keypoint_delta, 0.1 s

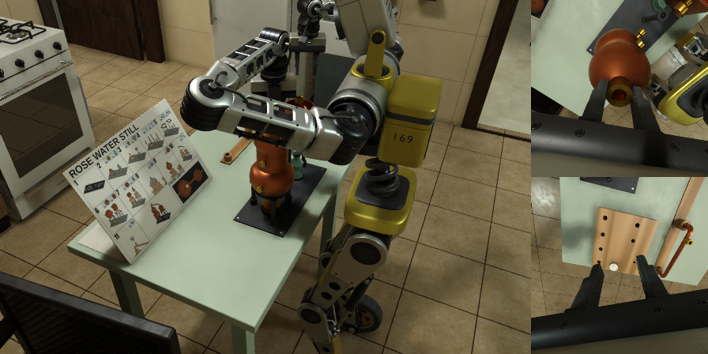R 131 653 1390, -1 100 0, -100 -1 2, 46. L 18 621 1030, 0 100 0, 100 0 6, 31. Base. Camera 945, 0 62 78, 100 0 0

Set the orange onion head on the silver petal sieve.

R480514516490500498510500502 L500500500523500501477500499 B500500500
